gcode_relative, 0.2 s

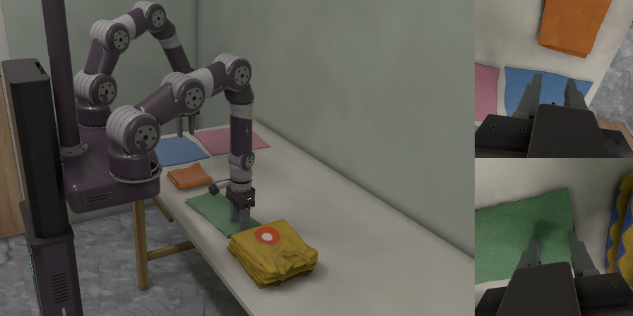R 406 -113 803, 0 0 -100, 7 -100 0, 44. L 417 342 940, -1 0 -100, -100 -2 1, 38. Base. Camera -257 -1280 1648, 44 79 -42, 88 -47 3

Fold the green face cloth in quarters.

T1 G91 G1 X-0.1 Y0.0 Z-4.1
